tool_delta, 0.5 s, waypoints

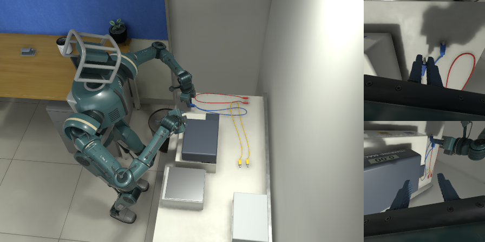R -50 1396 1095, 27 70 66, -26 -61 75, 53. L -22 1604 1368, 10 99 -3, 33 -1 95, 11. Base. Camera 1680, -3 79 61, 100 4 0

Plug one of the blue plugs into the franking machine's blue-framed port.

R456566625482545513479 L476489460502475564489 B500500500
